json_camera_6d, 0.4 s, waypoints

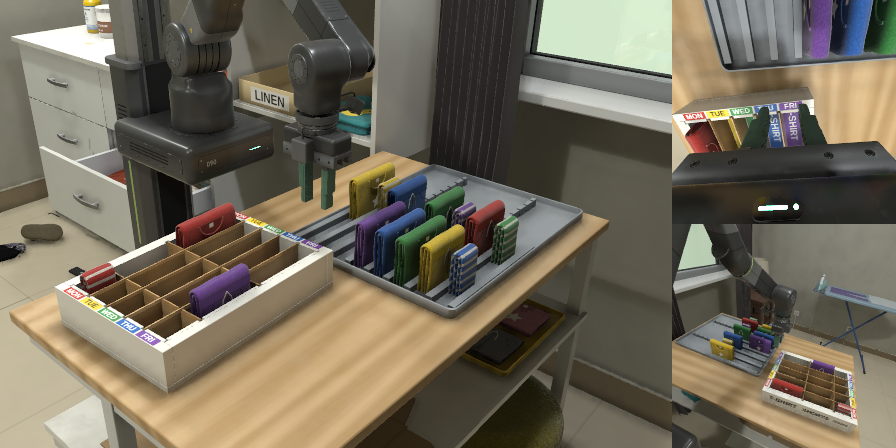R -32 -45 1165, -2 89 45, 76 30 -58, 34. Base. Camera 638, 1 -89 -45
{"arm": {"position": [-0.032, -0.045, 1.165], "rotation": [0.651, -0.334, 0.682, 0.759, 0.304, -0.575], "gripper": 0.034}, "base": [0.000, 0.000, 0.000]}

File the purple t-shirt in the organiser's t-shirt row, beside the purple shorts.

{"arm": {"position": [0.083, -0.063, 1.214], "rotation": [0.658, -0.339, 0.673, 0.753, 0.305, -0.583], "gripper": 0.034}, "base": [0.000, 0.000, 0.000]}
